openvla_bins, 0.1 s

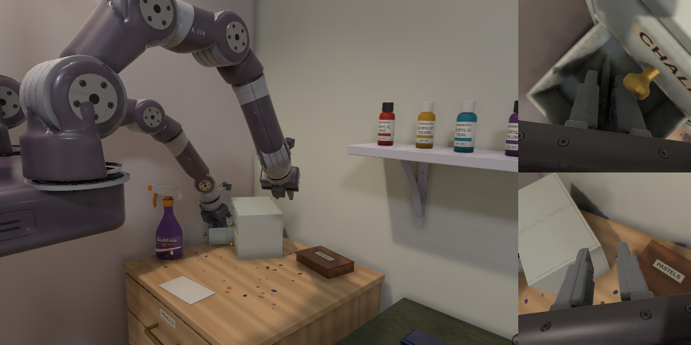R 70 59 1005, 17 45 88, 98 5 -21, 28. L -127 203 1244, 20 81 55, 72 26 -64, 18. Camera 436, 1 -99 -16

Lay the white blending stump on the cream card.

128 128 128 128 128 128 76 128 128 128 128 128 128 18
